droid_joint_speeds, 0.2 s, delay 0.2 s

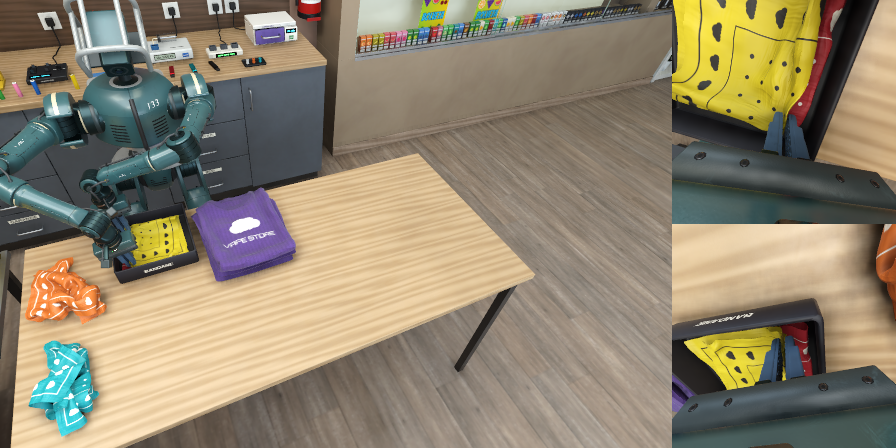R joints 97 35 -113 91 -73 67 49, 475 -143 47, -11 16 -98, 0 -99 -17, 6. L joints 92 -19 -106 84 90 -84 102, 320 -141 46, 11 16 -98, -1 -99 -16, 6. Torso joints 352. Base. Camera 1474 47 1102, -61 34 -72, 43 90 6

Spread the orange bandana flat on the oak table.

[0.00, 0.00, 0.00, 0.00, 0.00, 0.00, 0.00, 0.83, 0.00, 0.00, 0.00, 0.00, 0.00, 0.00, 0.00, 0.88, 0.000, 0.000, 0.000, 0.00]
